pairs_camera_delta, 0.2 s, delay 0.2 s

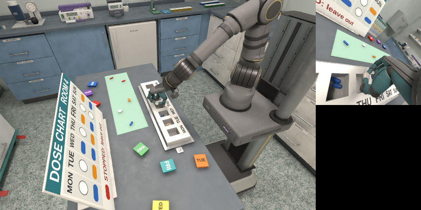R -4 -5 748, 2 74 67, -92 -25 29, 6, tips 14 25 91, 15 50 92, 6 37 53. Base. Camera 536, -2 -74 -67

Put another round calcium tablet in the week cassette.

position x=+3 y=+5 z=+4 rotation rx=-0.1 ry=+0.1 rz=-0.1 grip=-6 thumb thumb_x=+0 thumb_y=+5 thumb_z=-2 index index_x=+1 index_y=-7 index_z=-3 middle middle_x=+0 middle_y=+0 middle_z=+0 | base forward=+0 left=+0 turn_left=+0.0
